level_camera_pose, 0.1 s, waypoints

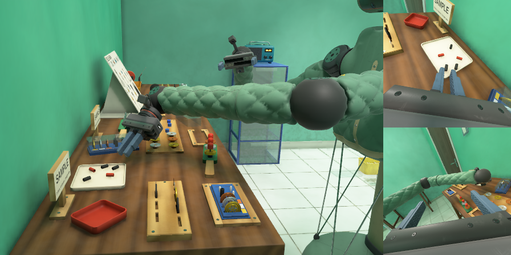R 165 123 1287, -23 7 -97, -95 20 24, 110. L -183 337 934, -45 58 -68, -83 0 55, 15. Base. Camera 383, 1 27 96, 100 -2 0
R541531572477507403405520524110 L454584483455558432417500555015 B500500500

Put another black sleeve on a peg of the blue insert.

R541531571477507403405519524110 L454586482455558432417501556015
